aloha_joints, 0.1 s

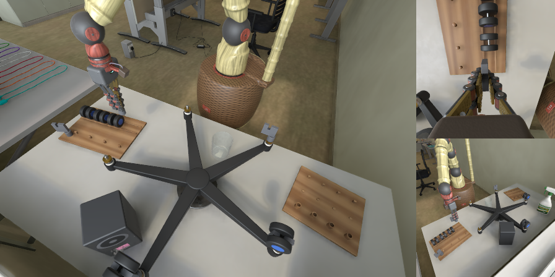R joints 9 15 29 86 0 49 55, 615 -92 169, 1 0 -100, -90 -44 0, 11. Torso joints 184. Base. Camera 790 539 679, -48 -41 -78, -70 71 6
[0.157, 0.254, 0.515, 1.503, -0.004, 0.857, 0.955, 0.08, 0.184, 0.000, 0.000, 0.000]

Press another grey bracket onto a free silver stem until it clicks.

[0.103, 0.123, 0.542, 1.636, -0.001, 0.842, 1.044, 0.00, 0.184, 0.000, 0.000, 0.000]
